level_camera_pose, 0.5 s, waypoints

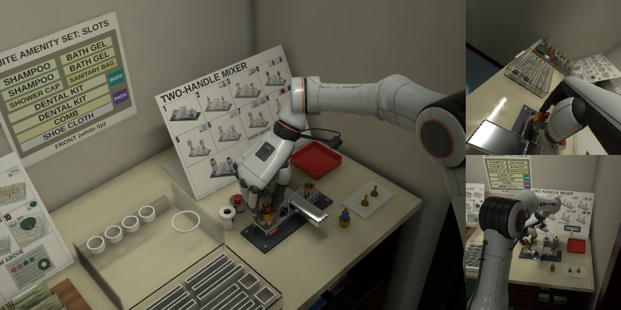R 31 879 844, -1 100 1, -80 0 -60, 11, tips 22 43 176, 22 87 179, 9 64 89, -14 61 80, -31 59 72. Base. Camera 964, -4 64 77, 100 6 0
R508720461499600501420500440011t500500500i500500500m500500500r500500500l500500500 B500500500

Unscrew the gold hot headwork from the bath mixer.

R508720461500600499406500466023t499492500i499511500m500498504r500497504l500498504
